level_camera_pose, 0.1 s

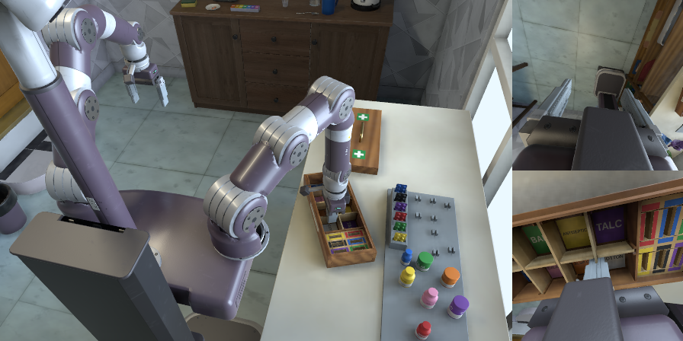R 173 1007 749, 0 100 -1, 12 -1 -99, 3. L -392 707 1024, 0 100 0, 97 0 -26, 94. Base. Camera 1045, -5 72 69, 100 7 0
R543752437500600499512499401003 L402677506500600500597500474094 B500500500

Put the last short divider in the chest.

R543752437500600499512499401000
